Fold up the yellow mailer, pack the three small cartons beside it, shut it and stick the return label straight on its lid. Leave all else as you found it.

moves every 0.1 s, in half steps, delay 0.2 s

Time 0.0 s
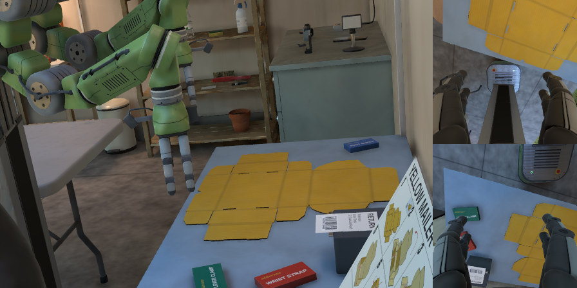C518 R467605541500600500491500600126t518426647i518574647m482574647r482426647e403562580 L467590639500600500509500400126t518574647i518426647m482426647r482574647e404555673

R498498501 L498498501
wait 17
R502498508 L502500506500494500500t500499500i500501500m500501500r500499500
R531498530t500506500i500494500m500494500r500506500 L519506521500462500500t500494500i500506500m500506500r500494500
R560498556t500512500i500489500m500489500r500511500 L540512539500426500500t500488500i500512500m500512500r500488500
R577498569t500511500i500489500m500489500r500511500 L552514550500408500500t500489500i500512500m500512500r500488500
R580498573t500509499i500490499m500490499r500511499 L555514552499404498500t500491500i500511500m500511500r500489500
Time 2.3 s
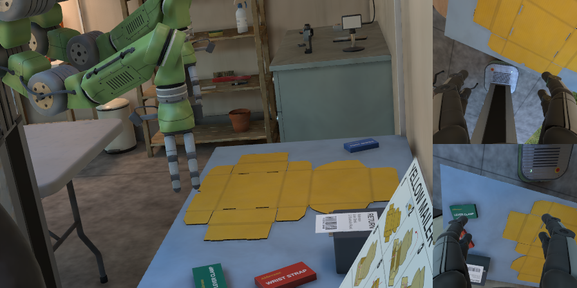C518 R475605549500600500491500600114t518435647i518565647m482565647r482435647e406563579 L473592644499600500543500410114t518565647i518435647m482435647r482565647e407557673

R580496573t500506500i500489500m500489500r500511500 L554512550499404498500t500494500i500511500m500511500r500489500e533508506
R576496572t500505500i500489500m500489500r500511500 L552510548500404500500t500495500i500511500m500511500r500489500e532496508
R574494573t500506500i500488500m500488500r500512500e533500504 L550512549502404499500t500495500i500511500m500511500r500489500e534494508
R573496575t500507500i500489498m500489498r500511498 L552512550501404497500t500493499i500511497m500511497r500489497e537496509
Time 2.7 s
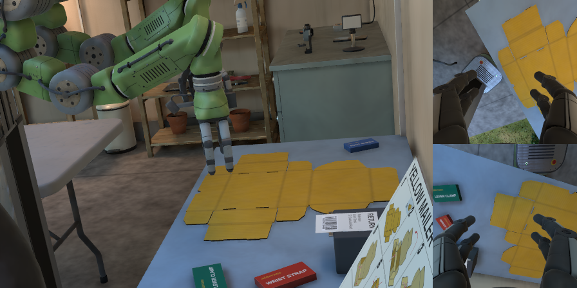C518 R490605562499600499491501600095t518443647i518554647m482554647r482446647e418563579 L483595653499600499587500450094t518557647i518447647m482447647r482553647e414558674

R572496580t500508500i500489493m500489493r500511493e538494507 L552512548501404497500t500492500i500511493m500511493r500489493e537492509
R569496583t500508500i500488487m500488487r500512487 L552514548499404498500t500491500i500512487m500512487r500488487
R565494584t500508498i500488486m500488486r500512486e536490514 L552512550499404498500t500491498i500512487m500512487r500488487e544504511
R562496587t500509494i500489490m500489490r500511490 L552512550500404500500t500491494i500511491m500511491r500489491
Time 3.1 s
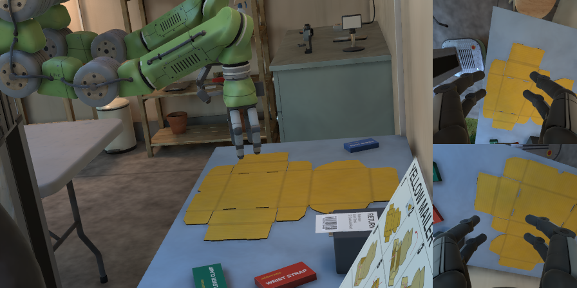C518 R505605578499600499491500600071t518452647i518538640m482538640r482462640e431560582 L495598663500600500598501518070t518548647i518462640m482462640r482538640e422557676

R560496588t500509491i500489496m500489496r500511496 L552512548502404499500t500492491i500511496m500511496r500489496
R559494590t500510487i500490499m500490499r500510499 L552512548501404497500t500490487i500510498m500510498r500490498
R556496589t500511490i500495500m500495500r500505500 L552512548501404497500t500489489i500506499m500506499r500494499
R551496584t500509494i500495500m500495500r500505500 L551512547499404498500t500491493i500505499m500505499r500495499
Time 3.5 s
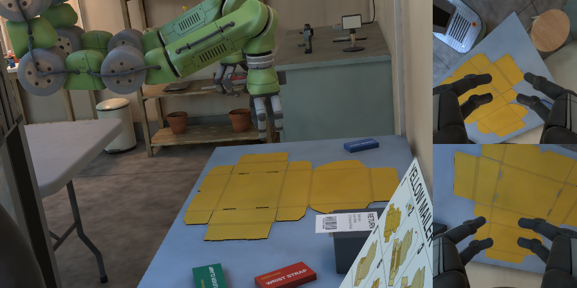C518 R520604599499600499491501600042t518466635i518524631m482524631r482477631e443556589 L508601675499600500557501582041t518534635i518477631m482477631r482523631e432559679

R530496553t500508497 L551512547499404498500t500493498
Rt500507499 L546510546501410497500t500495500i500502500m500502500r500498500
Rt500503499i500497499m500497499r500503499 L528504529502444499500t500495500
R497498497t500508496i500488494m500488494r500512494 Li500501500m500501500r500499500
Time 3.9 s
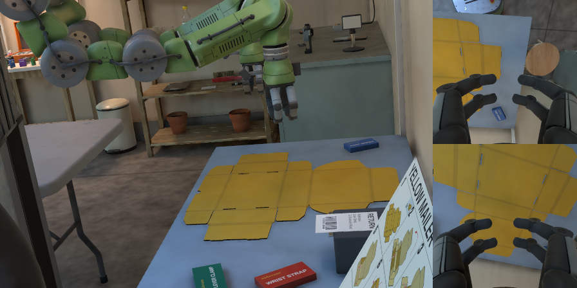C518 R526604608499600500491500600028t518476631i518520631m482520631r482480631e450554595 L519604685499600500495500600029t518525631i518480630m482480630r482520630e442560683

Rt500503500i500500499m500500499r500499500 L496496499501496497500t500493498i500508497m500508497r500492497
Rt500505499i500495498m500495498r500505498 Lt500499500i500501500m500501500r500499500
Rt500499502i500506503m500506503r500494503 Lt500499501i500498501m500498501r500502501
Lt500501501
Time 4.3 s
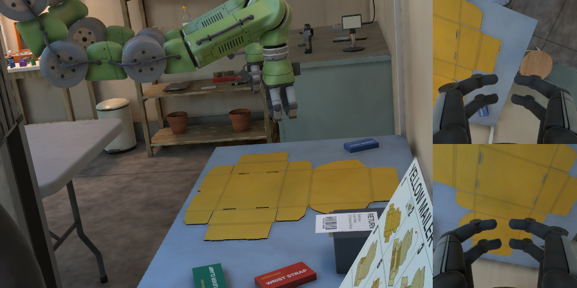C518 R525604608500600500491500600019t518481629i518516628m482516628r482484629e450554594 L519604685500600500491500600019t518519630i518484629m482484629r482516629e443560684

Rr500495502
Li500499500m500499500r500501500
L497498499
hold
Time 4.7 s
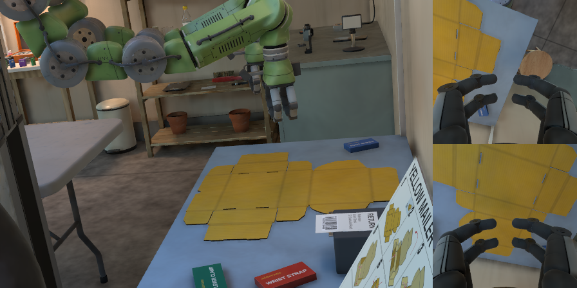C518 R526604608500600500491500600024t518480630i518519630m482519630r482480631e450554594 L519604685500600500491500600024t518520631i518480631m482480631r482520631e443560684

R496498499
R495498497
hold
hold
hold
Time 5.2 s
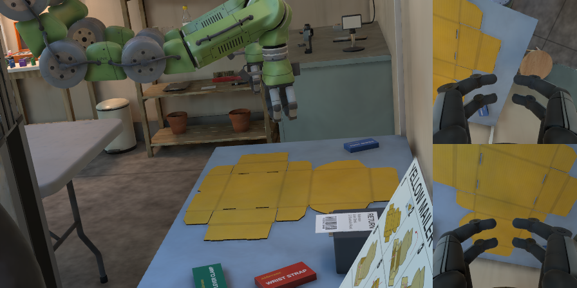C518 R525604607500600500491500600024t518480630i518520630m482520630r482480631e450554594 L519604685500600500491500600024t518520631i518480631m482480631r482520631e444560684

hold
L496502501502502499500
L496506506506506498500
Re507510502 L495510510511508494500e499502498
L496514514518512492500
L495518518524516490500
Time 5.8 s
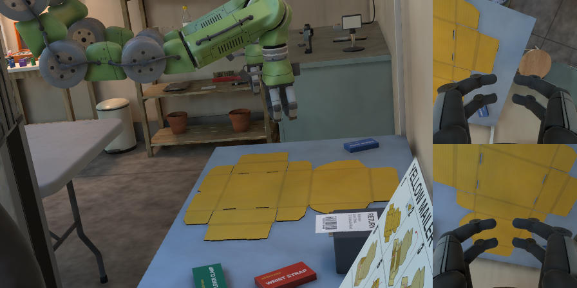C518 R525604607500600500491500600024t518480630i518520630m482520630r482480631e450555594 L519605686502600504494496600024t518520631i518480631m482480631r482520631e442561683

L495518523528518489500
R496498501 L494514527534522487500
L493512530539526485500
L493504532543528484500
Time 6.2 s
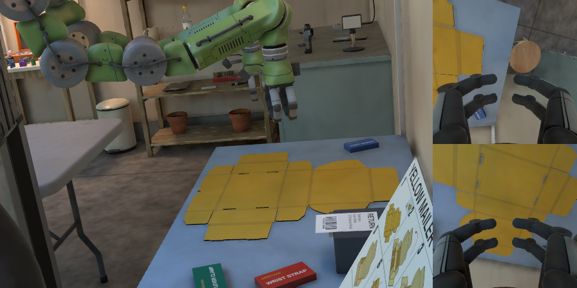C518 R525604607500600500491500600024t518480630i518520630m482520630r482480631e450556594 L518609691511597523506476597024t518520631i518480631m482480631r482520631e436567681

L494494533547532483500
R497498499 L494482533553534481500
L494470533557536481500
L495454531561538480500
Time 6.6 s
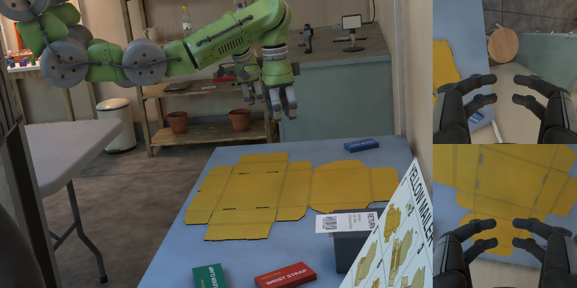C518 R525604608500600500491500600024t518480630i518520630m482520630r482480631e450556594 L518608699530582548522445580024t518520631i518480631m482480631r482520631e424575678

L499440530563538481500
L504430526566538483500
L511422520568538484500
L514418512569536486500
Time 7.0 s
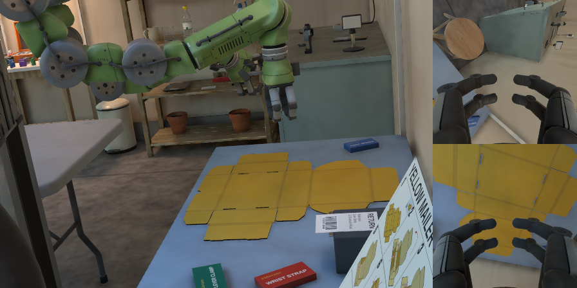C518 R525604607500600500491500600024t518480630i518520630m482520630r482480631e450556594 L519595706555551566530414541024t518520631i518480631m482480631r482520631e411581678

L518416505570536488500
L522420495570536490500
L524426484571536492500
L522434472572536494500
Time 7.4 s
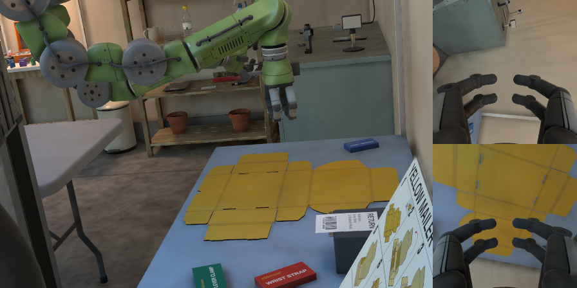C518 R525604607500600500491500600024t518480630i518520630m482520630r482480631e450556594 L524577707575513565527405487024t518520631i518480631m482480631r482520631e402585680

L520442458572536495500
L514456445575538499500
L509470432576540501500
L504488421577540502500
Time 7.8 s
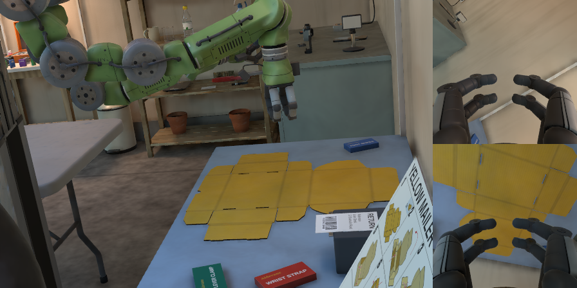C518 R525604607500600500491500600024t518480630i518520630m482520630r482480631e450556594 L529564697589483541515425436025t518520631i518480631m482480631r482520631e397586682

L499504412577540504500
L494520405580542506500
L495534401582542507500
L499546401587542508500e509514501
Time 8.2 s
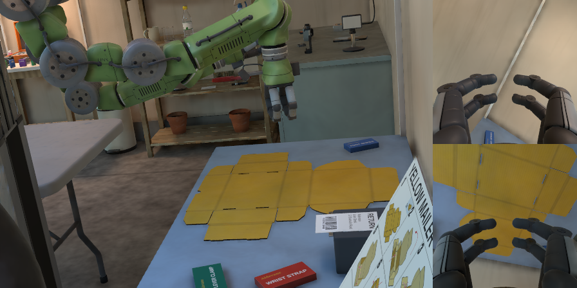C518 R525604607500600500491500600024t518480630i518520630m482520630r482480631e450556594 L529565678596473501493471404025t518520631i518480631m482480631r482520631e392591683

L504554402590544504500e523494501
L508568407595544503500e538488500
L511576417599544501500e555488501
Re504504501 L517578429601546499500
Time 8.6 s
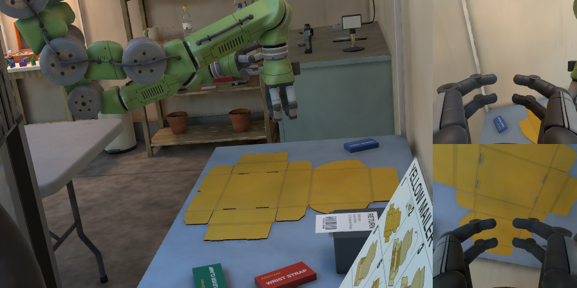C518 R525604607500600500491500600024t518480630i518520630m482520630r482480631e450555594 L530577656592490461466532412025t518520631i518480631m482480631r482520631e395592683

L520580445602550496500
L518576465601552494500
L514566485597554494500
L505562503591556496500
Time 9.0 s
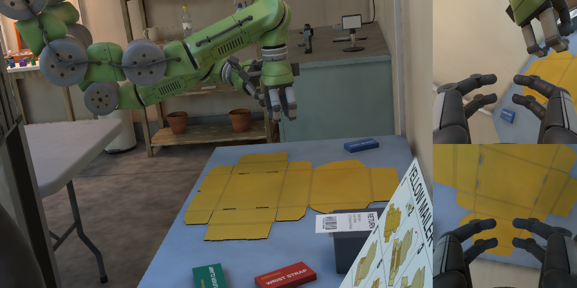C518 R525604607500600500491500600024t518480630i518520630m482520630r482480631e450556594 L533595643574526438447580471025t518520631i518480631m482480631r482520631e410590683

L497552518585556497500
L492542532580556501500
L485532545575556503500
L482522554569556505500
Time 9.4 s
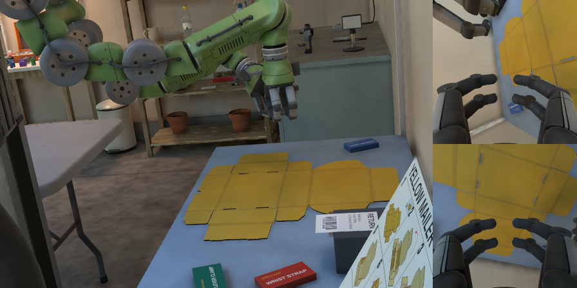C518 R525604607500600500491500600024t518480630i518520630m482520630r482480631e450556594 L532608647550563441453577542025t518520631i518480631m482480631r482520631e425583683

L480514561561554507500
L477502566556550511500
L475494567552546512500
L475488565546542512500
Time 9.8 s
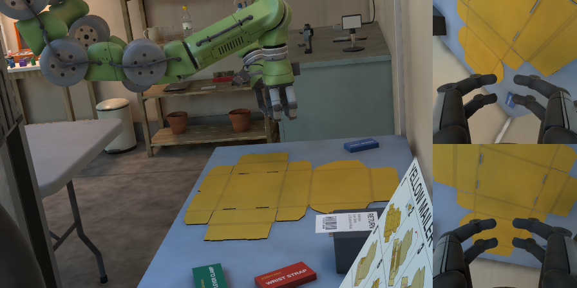C518 R525604607500600500491500600024t518480630i518520630m482520630r482480631e450556594 L528612660528588460476546585025t518520631i518480631m482480631r482520631e436576684

L476482562540540512500
L479478557534536514500
L479478553530530513500
L481476546525526513500
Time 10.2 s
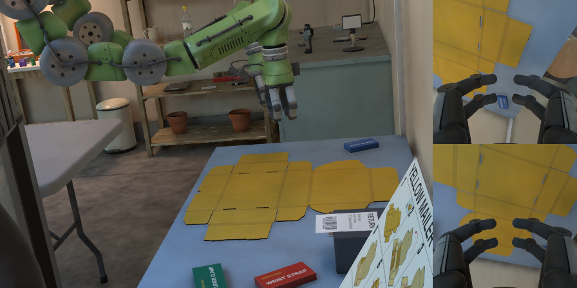C518 R525604607500600500491500600024t518480630i518520630m482520630r482480631e450556594 L523609674511598482501518598025t518520631i518480631m482480631r482520631e442571684

L483480537521522512500
L487480530518516509500
L488486521513512506500
L492488513508508504500
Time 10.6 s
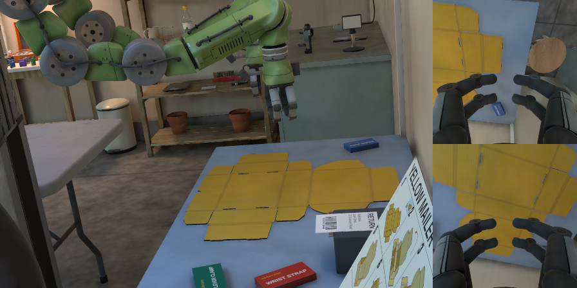C518 R525604607500600500491500600024t518480630i518520630m482520630r482480631e450556594 L520605683501600498517502598025t518520631i518480631m482480631r482520631e445567684

hold
hold
hold
hold
hold
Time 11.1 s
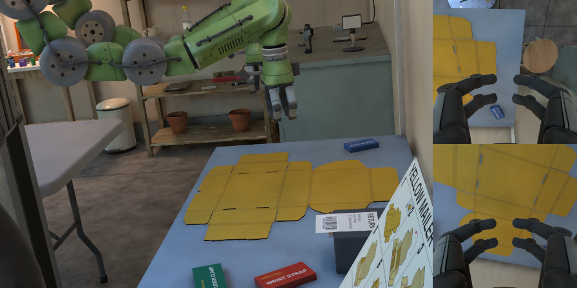C518 R525604607500600500491500600024t518480630i518520630m482520630r482480631e450556594 L519604685500600500520500598025t518520631i518480631m482480631r482520631e446566684

L494496500
hold
hold
L497498499
hold
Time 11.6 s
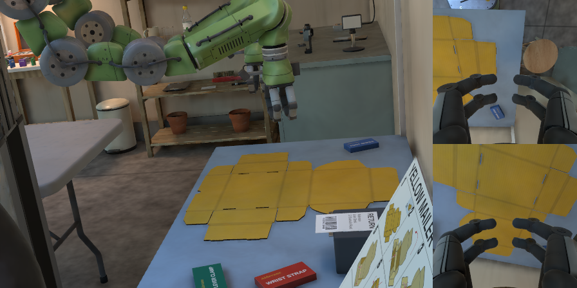C518 R525604607500600500491500600024t518480630i518520630m482520630r482480631e450556594 L519604685500600500520500598025t518520631i518480631m482480631r482520631e445566684

hold
R497500499497498499500
R498504494492494496500
R501508489487486494500
R501512483480480492500
R503514478474472490500
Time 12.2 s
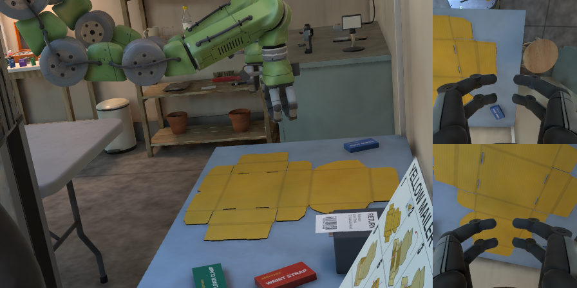C518 R526605607502600497488504599024t518480630i518520630m482520630r482480631e449556595 L519604685500600500520500598025t518520631i518480631m482480631r482520631e445566684

R506514473467464488500
R509510470460458486500
R510504465451452486500e469532514
R512494465443446487500e464536514
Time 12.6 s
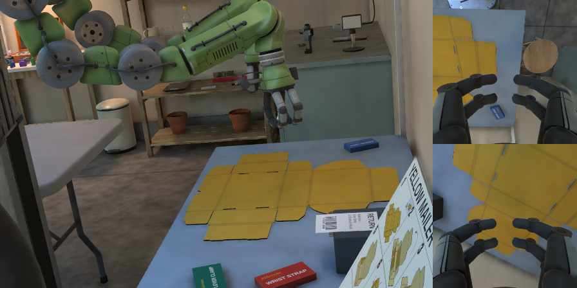C518 R527608601512597478467525591024t518480630i518520630m482520630r482480631e445560597 L519604685500600500520500598025t518520631i518480631m482480631r482520631e445566684

R516482465435440488500e458538514
R517464469427438488500e452538509 Le504498501
R517448475418436489500
R516432484410438489500
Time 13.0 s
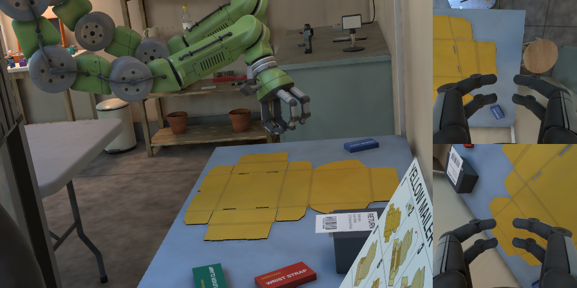C518 R531605593535579450441560554024t518480630i518520630m482520630r482480631e436568600 L519604685500600500520500598025t518520631i518480631m482480631r482520631e446567684

R513416496406442490500
R508404506402444490500
R504396518400448489500
R498398532401454486500
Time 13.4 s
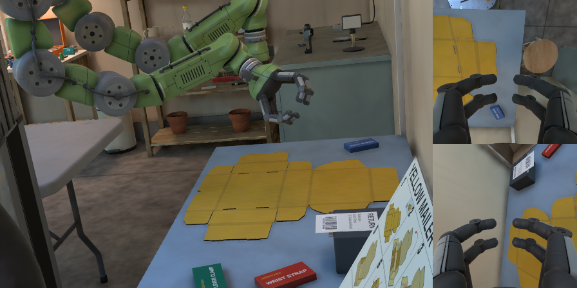C518 R536586591569532435439573471024t518480630i518520630m482520630r482480631e423574598 L519604685500600500520500598025t518520631i518480631m482480631r482520631e446567684

R496404546405458485500
R495418556409458485500
R496434564414458488500e458508474
R496456573419458491500e465500478
